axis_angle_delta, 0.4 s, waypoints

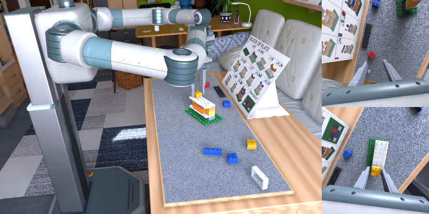R 574 -103 108, 0 0 -100, -92 -40 0, 43. L 655 173 128, 0 0 -100, -91 -40 0, 59. Base. Camera 359 -1202 630, 4 88 -47, 100 -8 -6

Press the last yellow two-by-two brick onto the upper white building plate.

right position: 0.6 -1.1 2.3; rotation: -0.01 0.10 -0.99 0.7
left position: 0.0 0.0 0.0; rotation: 1.00 0.05 -0.04 0.1
base: 0.0 0.0 0.0
